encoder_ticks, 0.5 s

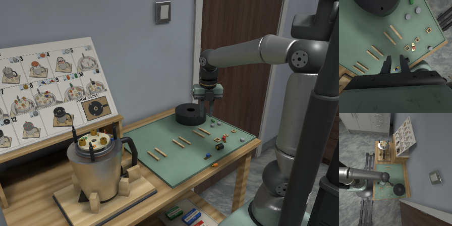R joints -39 -5 -41 113 -3 71 35, 407 -29 134, 0 0 -100, -59 -81 0, 23. Torso joints 309. Base. Camera -248 683 620, 70 -56 -45, -62 -78 0
1609,1995,1584,3331,2012,2852,2449,23,309,0,0,2048

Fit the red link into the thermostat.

1663,1958,1520,3477,1975,2735,2298,23,309,0,0,2048
